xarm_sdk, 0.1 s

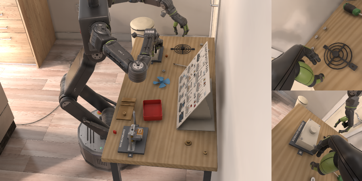R 341 -104 971, 0 0 -100, 37 93 0, 20, tips 15 29 125, 24 65 125, 6 64 125, -10 40 66, -21 39 60. L 553 128 938, -1 -1 -100, -85 53 0, 33, tips 15 -23 125, 24 -71 126, 7 -71 126, -10 -41 66, -21 -39 59. Base. Camera 138 -1848 2193, 3 76 -65, 99 -10 -7
right.set_servo_cartesian([341.4, -104.1, 971.2, -179.9, -0.1, 158.3])
right.set_gripper_position(178)
right.move_thumb(14.7, 29.5, 124.8)
right.move_index(24.0, 64.9, 125.4)
right.move_middle(6.3, 64.4, 125.3)
right.move_ring(-9.7, 40.2, 65.8)
right.move_little(-21.1, 39.5, 59.5)
left.set_servo_cartesian([552.6, 128.2, 937.5, 179.9, -0.5, -121.9])
left.set_gripper_position(291)
left.move_thumb(14.7, -22.8, 124.5)
left.move_index(24.0, -70.8, 125.6)
left.move_middle(6.8, -70.7, 125.5)
left.move_ring(-9.8, -40.6, 66.1)
left.move_little(-21.5, -39.5, 59.3)
base.move(0.0, 0.0, 0.0)

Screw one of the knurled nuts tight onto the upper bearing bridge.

right.set_servo_cartesian([341.6, -104.4, 971.0, -179.9, -0.1, 158.3])
right.set_gripper_position(182)
right.move_thumb(14.7, 29.6, 124.8)
right.move_index(24.0, 65.7, 125.5)
right.move_middle(6.3, 64.8, 125.3)
right.move_ring(-9.7, 40.5, 65.9)
right.move_little(-20.8, 39.5, 59.7)
left.set_servo_cartesian([596.6, 111.3, 925.3, 180.0, -0.1, -116.2])
left.set_gripper_position(292)
left.move_thumb(14.8, -22.7, 124.5)
left.move_index(24.0, -70.1, 125.6)
left.move_middle(6.7, -70.3, 125.5)
left.move_ring(-9.8, -40.6, 66.2)
left.move_little(-21.3, -39.5, 59.4)
base.move(0.0, -0.1, 0.0)
